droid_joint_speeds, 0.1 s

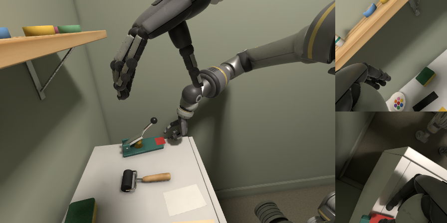R joints 43 71 -48 108 55 -60 -128, 568 -382 32, 83 -15 -53, -50 21 -84, 7, tips 12 25 105, 13 53 105, 5 37 63, -8 34 55, -18 33 50. L joints 118 23 -77 103 68 -97 77, 598 -7 372, 0 0 -100, -100 0 0, 81, tips 13 10 103, 18 -89 104, 3 -90 105, -11 -90 102, -24 -88 86. Torso joints 216. Camera 609 222 445, -7 -89 -45, -99 10 -6

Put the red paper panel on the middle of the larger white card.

[0.12, -0.11, -0.12, -0.07, -0.01, -0.12, -0.66, 0.91, 0.000, 0.000, 0.000, 0.000, 0.000, 0.000, 0.000, 0.000, 0.000, 0.000, 0.000, 0.000, 0.000, 0.000, 0.000, 0.00, 0.00, 0.00, 0.00, 0.00, 0.00, 0.00, 0.00, 0.000, 0.000, 0.000, 0.000, 0.000, 0.000, 0.000, 0.000, 0.000, 0.000, 0.000, 0.000, 0.000, 0.000, 0.000, 0.000]
